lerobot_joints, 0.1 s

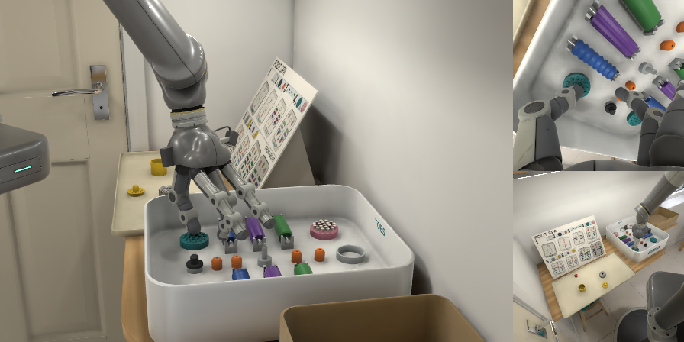R joints -33 21 -1 123 -24 32 48, 483 225 81, 20 -3 -98, 97 -17 20, 55, tips 0 -38 175, 30 125 157, 0 40 178, -30 124 157. Torso joints 758. Base. Camera 1130 -534 539, -55 77 -34, 81 58 0
{"j1.pos": -33.5, "j2.pos": 21.4, "j3.pos": -1.2, "j4.pos": 123.2, "j5.pos": -24.1, "j6.pos": 32.0, "j7.pos": 47.6, "grip.pos": 36, "thumb_x.pos": 0.0, "thumb_y.pos": -38.3, "thumb_z.pos": 174.7, "index_x.pos": 30.3, "index_y.pos": 124.7, "index_z.pos": 157.0, "middle_x.pos": 0.0, "middle_y.pos": 39.8, "middle_z.pos": 177.8, "ring_x.pos": -30.3, "ring_y.pos": 124.4, "ring_z.pos": 156.7, "t1.pos": 757.6, "forward.pos": 0.0, "left.pos": 0.0, "turn_left.pos": 0.0}

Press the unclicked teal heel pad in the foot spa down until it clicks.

{"j1.pos": -36.5, "j2.pos": 19.5, "j3.pos": -3.5, "j4.pos": 124.5, "j5.pos": -26.6, "j6.pos": 31.5, "j7.pos": 51.2, "grip.pos": 46, "thumb_x.pos": 0.0, "thumb_y.pos": -51.4, "thumb_z.pos": 178.7, "index_x.pos": 30.3, "index_y.pos": 124.8, "index_z.pos": 157.3, "middle_x.pos": 0.0, "middle_y.pos": 40.7, "middle_z.pos": 177.8, "ring_x.pos": -30.3, "ring_y.pos": 124.5, "ring_z.pos": 156.6, "t1.pos": 756.7, "forward.pos": 0.1, "left.pos": 0.0, "turn_left.pos": 0.0}
